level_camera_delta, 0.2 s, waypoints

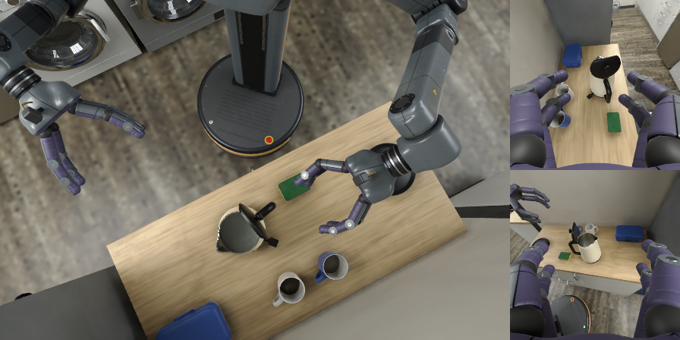R -316 682 121, 59 53 -61, -76 13 -63, 151, tips 22 -87 176, 22 87 176, -22 87 176, -22 -87 176. L 137 762 25, -71 57 -41, -43 10 90, 98, tips 22 63 176, 22 -55 176, -22 -55 176, -22 55 176. Camera 2023, -1 99 13, 100 1 0

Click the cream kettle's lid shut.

R500500500 L420556497500500500468t500485500i500519500m500519500r500481500
